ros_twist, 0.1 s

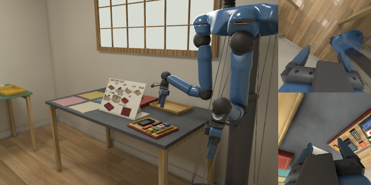R 306 -397 118, 16 -2 -99, 12 99 0, 85. L 305 377 124, 14 -8 -99, -47 -88 1, 94. Base. Camera 814 1274 654, -19 -95 -25, -98 20 -2

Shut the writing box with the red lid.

right_twist: {linear: {x: -0.080, y: -0.204, z: 0.023}, angular: {x: -0.04, y: -0.10, z: -0.61}}
right_gripper: {position: 0.085}
left_twist: {linear: {x: 0.000, y: 0.000, z: 0.000}, angular: {x: 0.00, y: 0.00, z: 0.00}}
left_gripper: {position: 0.094}
cmd_vel: {linear: {x: 0.000, y: 0.000}, angular: {z: 0.00}}
